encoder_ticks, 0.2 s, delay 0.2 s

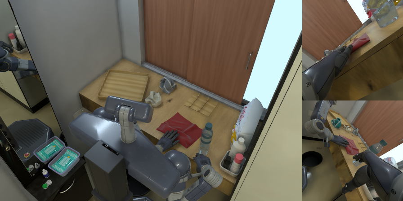R joints -52 -14 100 137 73 -111 -45, 288 -234 933, 15 14 -98, 71 67 20, 96, tips 15 -12 123, 21 106 124, 4 106 125, -13 107 122, -28 104 102. L joints 17 55 -132 99 -17 -93 121, 421 24 758, 47 0 -88, -88 0 -47, 29, tips 55 -104 74, 27 -143 97, 4 -153 102, -17 -145 98, -40 -123 85. Torso joints 551. Base. Camera -453 -498 2235, 55 43 -72, 60 -80 -1
1454,1886,3189,3604,2873,784,1537,96,15,-12,123,21,106,124,4,106,125,-13,107,122,-28,104,102,2242,2671,550,3173,1850,991,3426,29,55,-104,74,27,-143,97,4,-153,102,-17,-145,98,-40,-123,85,551,0,0,2048

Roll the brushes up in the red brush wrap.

1455,1886,3189,3603,2873,784,1537,96,15,-12,123,21,106,124,4,106,125,-13,107,122,-28,104,102,2244,2668,546,3169,1847,993,3429,29,55,-104,74,27,-143,97,4,-153,102,-18,-145,98,-40,-123,85,551,0,0,2048
